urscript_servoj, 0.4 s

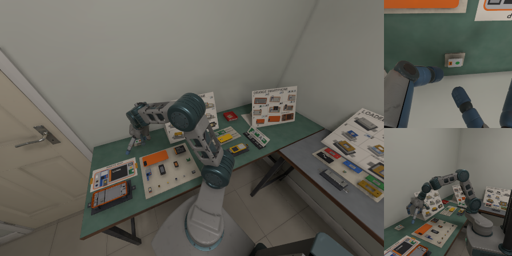R joints 59 -83 23 97 13 35 -15, 632 6 973, 45 0 -89, 77 50 39, 25, tips 0 -22 158, 124 0 138, 0 22 157, -124 0 138. Torso joints 578. Base. Camera 4 110 1556, 56 -47 -68, -64 -77 0
servoj([1.0364, -1.4566, 0.3959, 1.6998, 0.2206, 0.6026, -0.2662])
rq_move(216)
set_thumb([0.000, -0.022, 0.158])
set_index([0.124, 0.000, 0.138])
set_middle([0.000, 0.022, 0.157])
set_ring([-0.124, 0.000, 0.138])
set_torso([0.578])
set_base([0.000, 0.000, 0.0000])

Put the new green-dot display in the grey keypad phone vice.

servoj([0.8351, -1.1531, 0.5771, 1.3836, 0.1238, 0.9649, -0.1899])
set_middle([0.000, 0.022, 0.158])
set_base([0.000, 0.000, -0.0001])
